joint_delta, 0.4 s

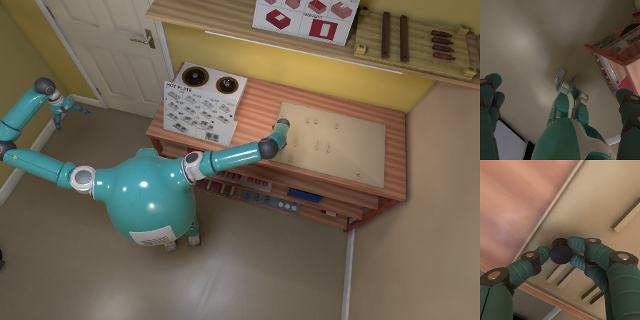R joints 77 116 -112 84 -62 57 -134, 215 -699 898, -1 -1 -100, 25 -97 0, 20, tips 0 -20 146, 12 17 147, -12 18 147. L joints 110 91 -71 108 -62 106 -15, 362 320 1188, 0 0 -100, 47 -88 0, 126, tips 0 75 145, 12 -74 147, -12 -74 147. Torso joints 485. Base. Camera -548 -295 2313, 45 -11 -89, -17 -98 3

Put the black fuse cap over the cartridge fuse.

R500500500500500500500483t500511496i500496498m500492498 B500500500
